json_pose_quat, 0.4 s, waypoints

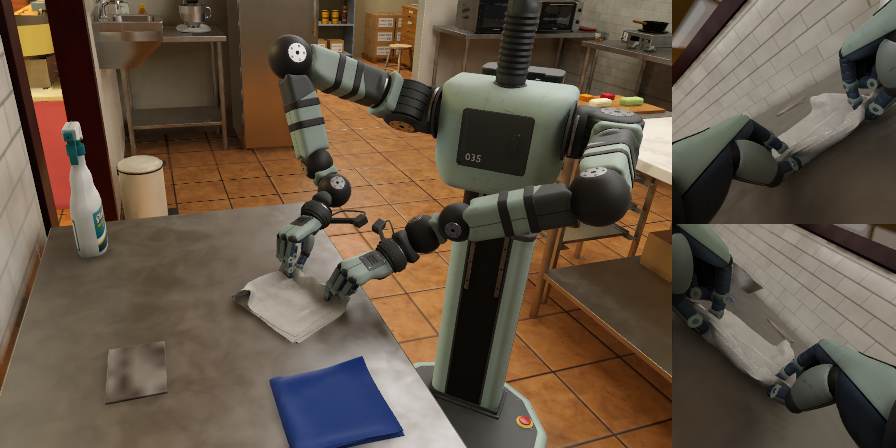R 485 -276 921, 46 7 -89, 86 -27 43, 0, tips 12 32 103, 14 45 104, 5 38 53, -9 36 47. L 517 -173 920, 26 -47 -84, -86 27 -42, 0, tips 15 -34 103, 14 -47 104, 5 -38 53, -8 -36 47. Camera 1257 193 1475, -80 -39 -44, -45 89 3
{"right": {"position": [0.485, -0.276, 0.921], "rotation": [0.117, 0.769, 0.592, 0.208], "gripper": 0.000, "thumb": [0.012, 0.032, 0.103], "index": [0.014, 0.045, 0.104], "middle": [0.005, 0.038, 0.053], "ring": [-0.009, 0.036, 0.047]}, "left": {"position": [0.517, -0.173, 0.920], "rotation": [0.022, 0.534, -0.797, 0.281], "gripper": 0.000, "thumb": [0.015, -0.034, 0.103], "index": [0.014, -0.047, 0.104], "middle": [0.005, -0.038, 0.053], "ring": [-0.008, -0.036, 0.047]}}

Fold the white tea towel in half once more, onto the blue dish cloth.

{"right": {"position": [0.493, -0.279, 0.936], "rotation": [0.121, 0.766, 0.596, 0.211], "thumb": [0.014, 0.047, 0.098], "index": [0.016, 0.031, 0.098], "middle": [0.005, 0.037, 0.053]}, "left": {"position": [0.525, -0.175, 0.935], "rotation": [0.016, 0.536, -0.794, 0.286], "thumb": [0.015, -0.046, 0.099], "index": [0.016, -0.034, 0.099]}}
